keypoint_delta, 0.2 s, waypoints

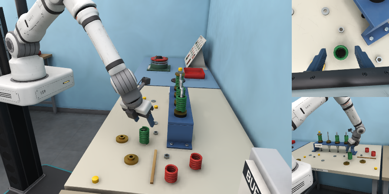R -4 405 738, 29 86 42, 83 0 -56, 64. Base. Camera 507, 0 38 92, 100 -1 0

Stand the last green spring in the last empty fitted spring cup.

R499512499499498500500499502 B500500500
